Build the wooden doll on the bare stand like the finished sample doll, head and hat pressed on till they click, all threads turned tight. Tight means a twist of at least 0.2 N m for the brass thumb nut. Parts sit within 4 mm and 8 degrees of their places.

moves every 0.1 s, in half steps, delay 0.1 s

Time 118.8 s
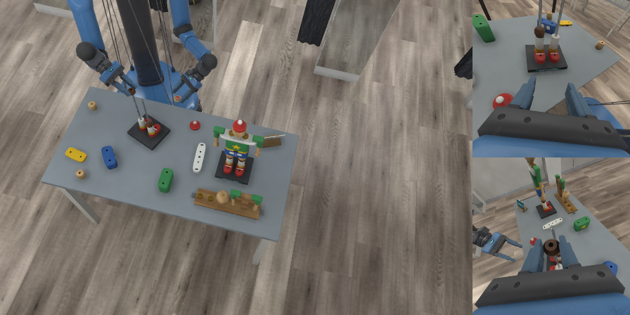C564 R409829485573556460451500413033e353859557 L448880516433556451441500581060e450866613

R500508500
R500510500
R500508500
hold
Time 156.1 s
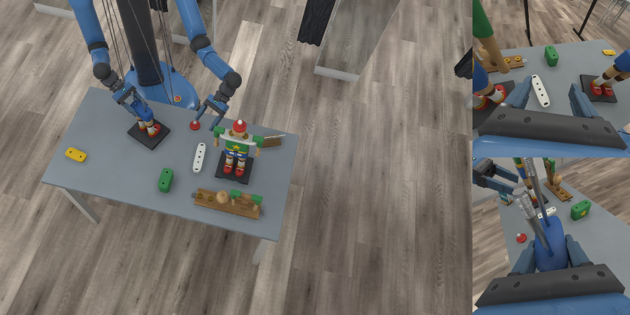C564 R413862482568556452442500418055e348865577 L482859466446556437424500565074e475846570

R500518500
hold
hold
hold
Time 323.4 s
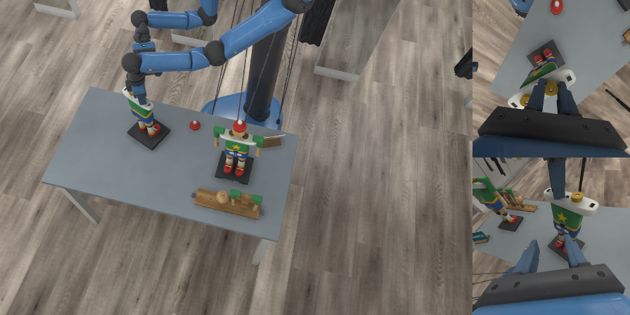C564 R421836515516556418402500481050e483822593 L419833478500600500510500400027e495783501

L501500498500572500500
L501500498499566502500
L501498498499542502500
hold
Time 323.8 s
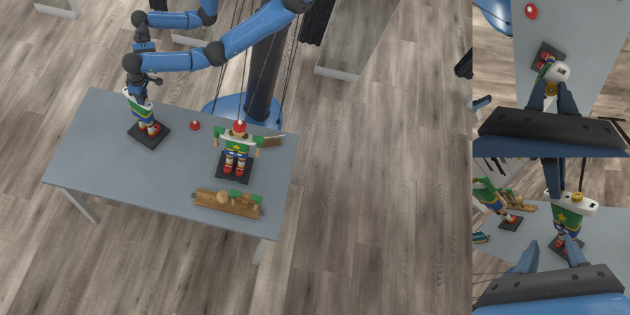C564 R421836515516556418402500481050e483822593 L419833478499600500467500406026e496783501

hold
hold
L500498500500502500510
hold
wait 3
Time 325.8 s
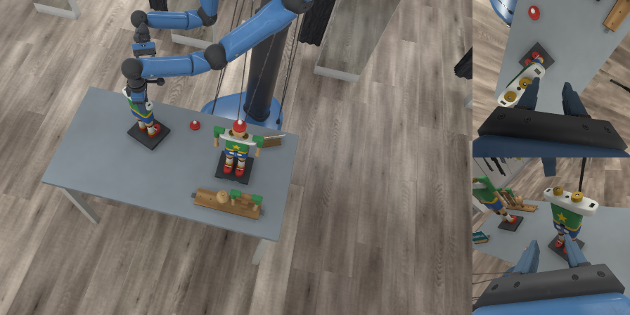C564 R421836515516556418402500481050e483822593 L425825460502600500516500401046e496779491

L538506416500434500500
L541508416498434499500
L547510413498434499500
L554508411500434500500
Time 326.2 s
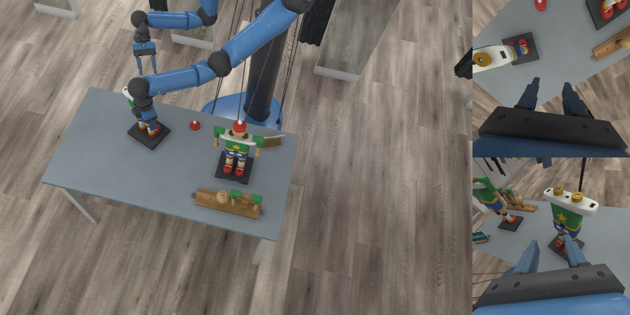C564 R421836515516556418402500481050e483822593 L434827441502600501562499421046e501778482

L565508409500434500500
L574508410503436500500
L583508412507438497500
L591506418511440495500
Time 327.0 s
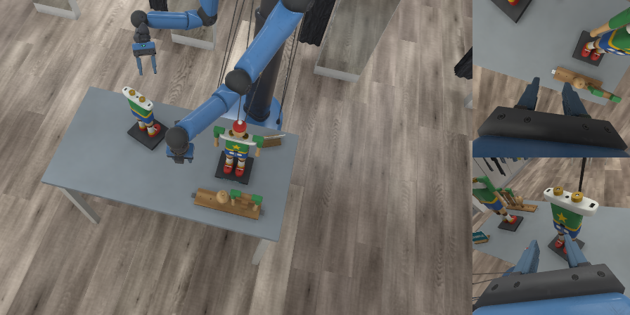C564 R421836515516556418402500481050e483822593 L469830407500598518600500497046e517776461

L605514450525446503500
L600518456524442507500
L594528461521438508500
L584534469516438509500
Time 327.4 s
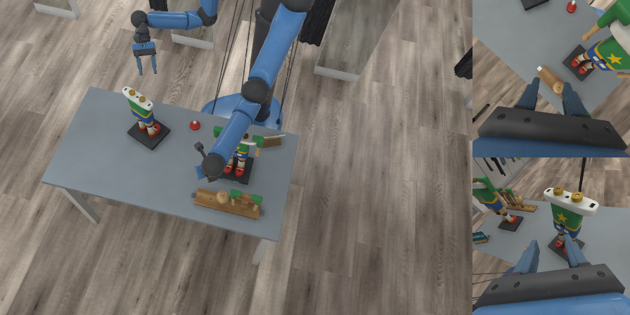C564 R421836514516556418402500481050e483822593 L492834396485593534592500540046e532774450

L575540478511438508500
L567546482509436509500
L559552486505436506500
L553556488504438505500
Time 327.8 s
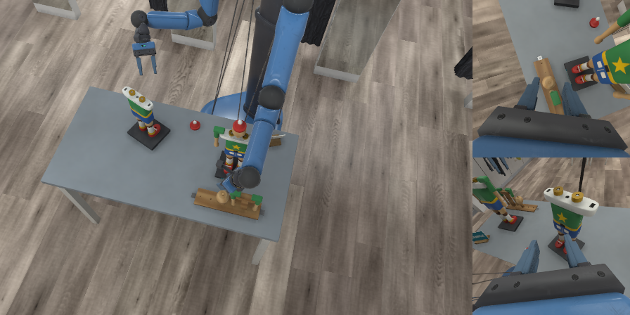C564 R421836515516556418402500481050e483822593 L509845391461588527557500582046e551788453

L543556491502446504500
L535554493500456503500
L522548496499470502500
L510542500500486500500
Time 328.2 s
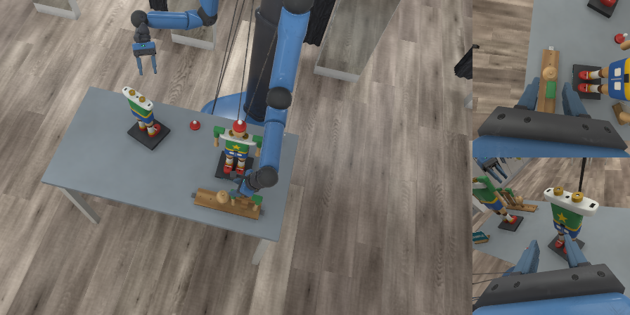C564 R421836515516556418402500481050e483822593 L517857389452587513526500596046e557797460

L503528500500496500500
hold
hold
hold
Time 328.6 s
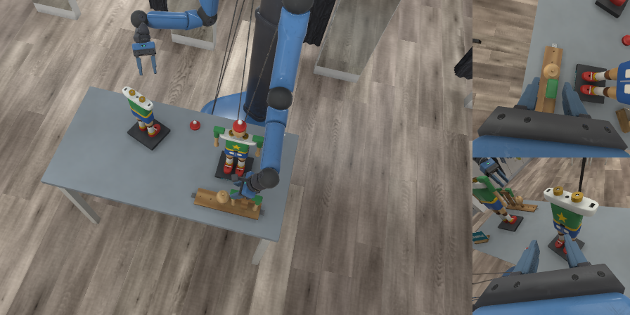C564 R421836515516556418402500481050e483822593 L517861389452587512525500597046e558797460

hold
hold
hold
L499500502
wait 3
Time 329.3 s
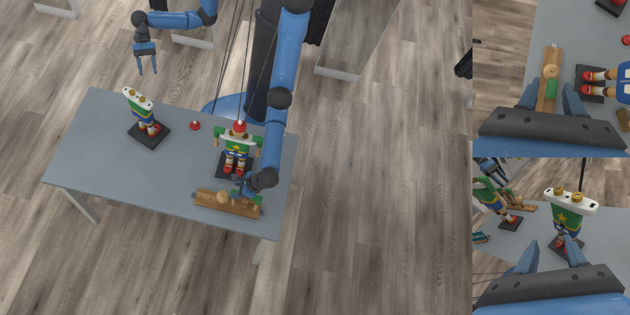C564 R421836515516556418402500481050e483822593 L517861390452587512525500597046e558797460

L499514504500498500500
L499530509
L500536507
L500532503
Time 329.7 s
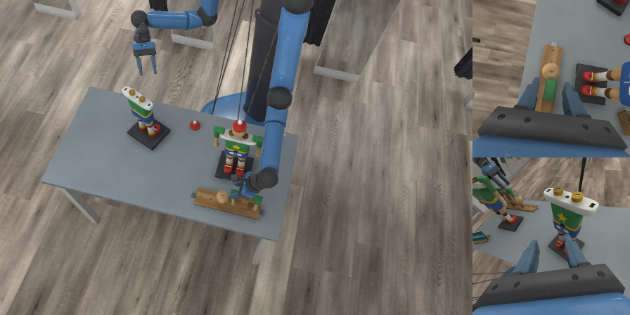C564 R421836515516556418402500481050e483822593 L517865391452587512524500597046e558798461

L502524501
L500516500
hold
hold
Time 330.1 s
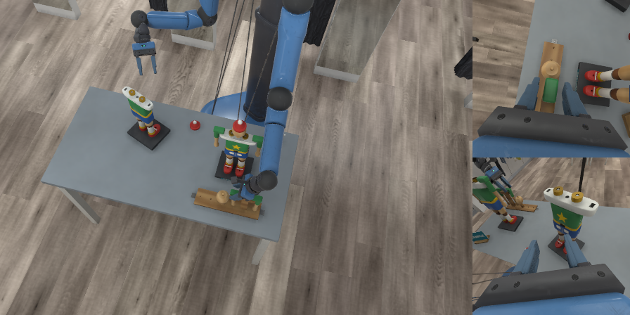C564 R421836515516556418402500481050e483822593 L517870391452587512524500597046e557797460

hold
L502500501500500500460
L502500501500500500460
L500500500500500500460
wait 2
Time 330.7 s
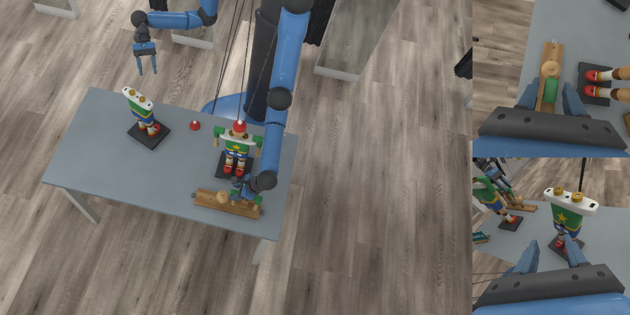C564 R421836515516556418402500481050e483822593 L517870391452587512524500597032e557797460

L500500500500500500468
hold
hold
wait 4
L500484500
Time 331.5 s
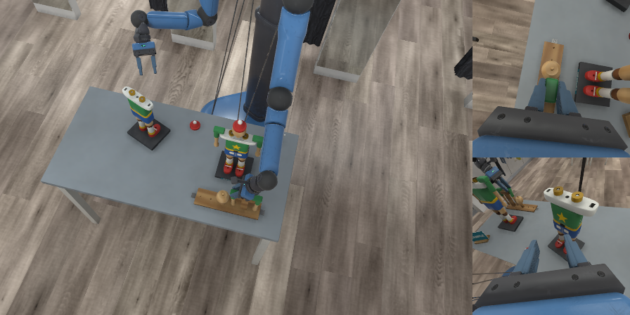C564 R421836515516556418402500481050e483822593 L517870391452587512524500597025e557796460

L500470500
L497464493
L494464481500498500500
L486462465500490497500
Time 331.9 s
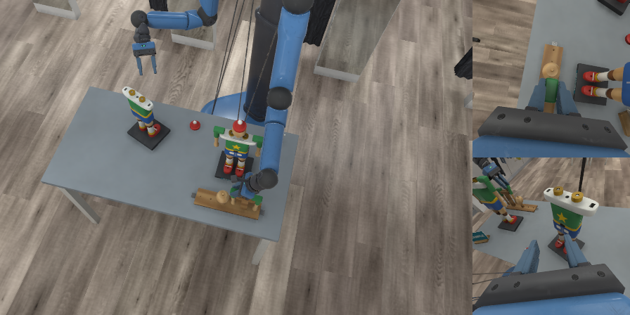C564 R421836515516556418402500481050e483822593 L516863389452587512523500597025e557796459

L474460457499484494500
L465448460497478493500
L458438473499474494500
L458426497499474502500
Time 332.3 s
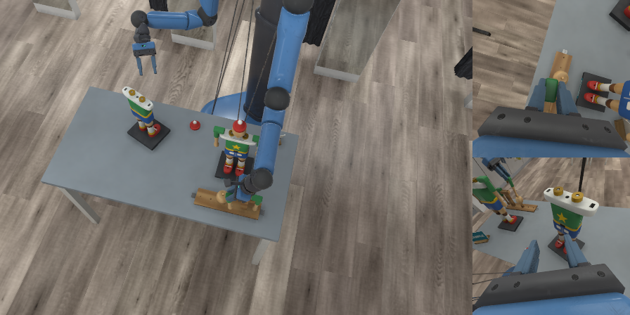C564 R421836514516556418402500481050e483822593 L509852381454589504507500600025e553793457

L459414520500478510500
L460408543500486520500
L461404561499494526500
L463410576500502527500
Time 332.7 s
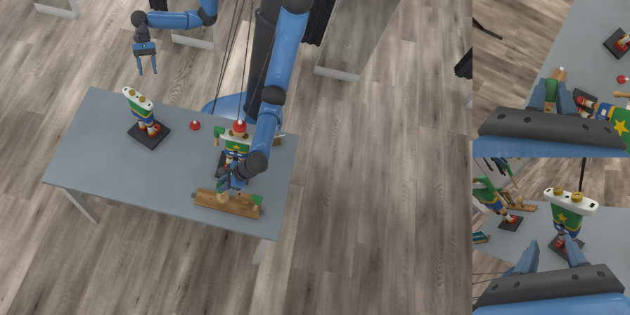C564 R421836515516556418402500481050e483822593 L501835387446584497496501600025e552799463

L460414587501506526500
L457424595501508523500
L455434601500510520500
L453444604501512513500
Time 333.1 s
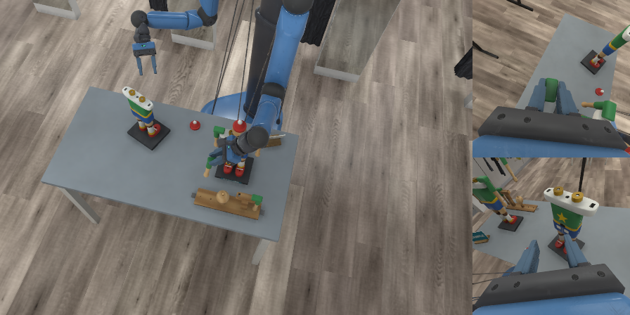C564 R421836514516556418402500481050e483822593 L491815409431572499500501600025e553809477

L450454607501514508500
L445466611502516504500
L441480610500518500500
L436494609501520496500
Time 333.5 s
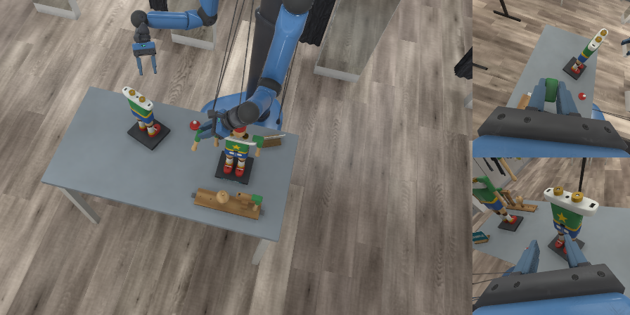C564 R421836515516556418402500481050e483822593 L480808432429570507510501599025e550813486

L435504608500522493500
L434512606497522490500
L434520603498524489500
L432528599497526488500
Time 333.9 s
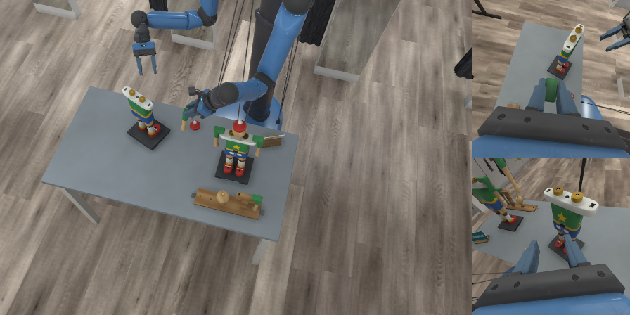C564 R421836515516556418402500481050e483822593 L465810456437575517527500596025e543814494

L431532596495526487500
L433536594495526487500
L433538590495526487500
L439538579494524488500
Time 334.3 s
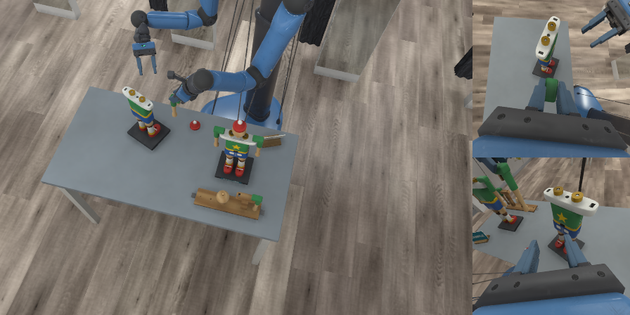C564 R421836515516556418402500481050e483822593 L450818476450583526546500589025e535813500

L448534566494522491500
L461526551496518492500
L472518536496512495500
L486510520497506498500
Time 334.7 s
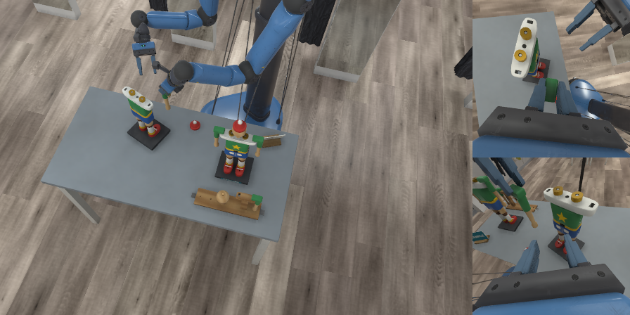C564 R421836515516556418402500481050e483822593 L440825488459587528557500582025e528811503

L495502507
hold
hold
L501500498
hold
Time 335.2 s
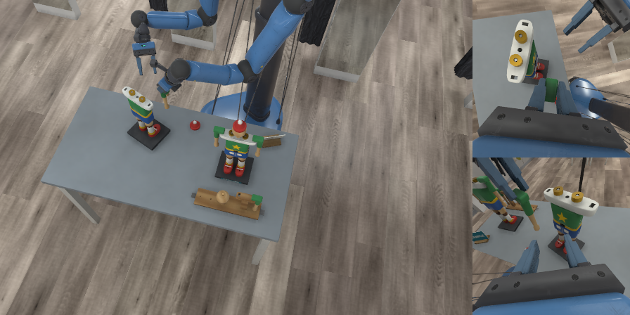C564 R421836515516556418402500481050e483822593 L440825489459587528558501581025e528811503

hold
L501500498
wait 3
B500497500
B502488500
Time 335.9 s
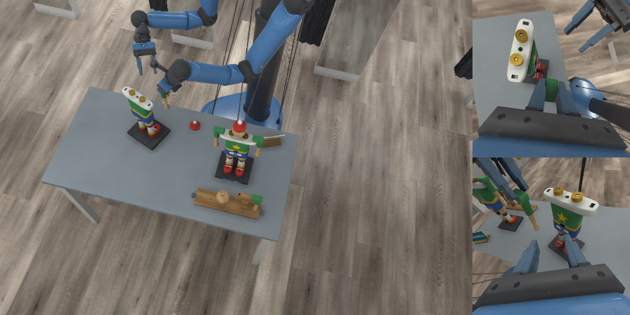C564 R421836515516556418402500481050e483822593 L440825489459587528558501582025e528811503

B504474500
B506462500
B507453500
B507448500
